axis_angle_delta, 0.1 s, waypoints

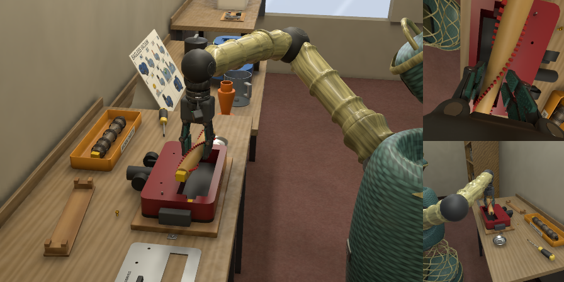R 598 -194 99, 1 1 -100, 99 -15 1, 45. Camera 432 1051 744, 9 -89 -44, -99 -11 2

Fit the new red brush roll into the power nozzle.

position: -0.8 -0.5 -3.0; rotation: -0.01 0.10 1.00 7.3; gripper: 3.6
